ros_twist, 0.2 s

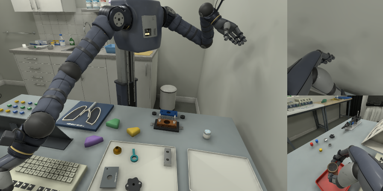R 356 -843 114, 51 -35 -79, -57 -82 -1, 26, tips 16 27 124, 24 69 125, 6 68 125, -10 43 56, -22 42 51. L 531 182 420, 60 -45 -66, -50 -86 13, 96, tips 15 12 123, 21 -106 124, 4 -106 125, -13 -107 122, -28 -104 102. Base. Camera 758 -741 535, -60 65 -46, 73 68 0

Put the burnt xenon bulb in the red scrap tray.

right_twist: {linear: {x: 0.000, y: 0.000, z: 0.000}, angular: {x: 0.00, y: 0.00, z: 0.00}}
right_gripper: {position: 0.011}
right_thumb: {thumb_x: 0.000, thumb_y: 0.000, thumb_z: 0.000}
right_index: {index_x: 0.000, index_y: 0.000, index_z: 0.000}
right_middle: {middle_x: 0.000, middle_y: 0.000, middle_z: 0.000}
right_ring: {ring_x: 0.000, ring_y: 0.000, ring_z: 0.000}
right_little: {little_x: 0.000, little_y: 0.000, little_z: 0.000}
left_twist: {linear: {x: 0.000, y: 0.000, z: 0.000}, angular: {x: 0.00, y: 0.00, z: 0.00}}
left_gripper: {position: 0.096}
left_thumb: {thumb_x: 0.000, thumb_y: 0.000, thumb_z: 0.000}
left_index: {index_x: 0.000, index_y: 0.000, index_z: 0.000}
left_middle: {middle_x: 0.000, middle_y: 0.000, middle_z: 0.000}
left_ring: {ring_x: 0.000, ring_y: 0.000, ring_z: 0.000}
left_little: {little_x: 0.000, little_y: 0.000, little_z: 0.000}
cmd_vel: {linear: {x: 0.000, y: 0.000}, angular: {z: 0.00}}
